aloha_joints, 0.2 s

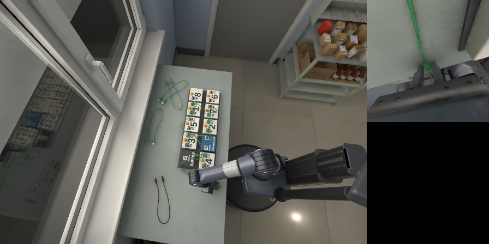R joints -18 36 80 14 99 21, 378 162 796, -61 5 -79, -8 -100 0, 23. Torso joints 277. Base. Camera 559 245 1935, 5 -38 -93, -99 -13 -1
[-0.322, 0.621, 1.397, 0.243, 1.736, 0.362, 0.21, 0.277, 0.000, 0.000, 0.000]

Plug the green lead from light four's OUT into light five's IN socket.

[-0.323, 0.619, 1.400, 0.244, 1.732, 0.363, 0.00, 0.277, 0.000, 0.000, 0.000]
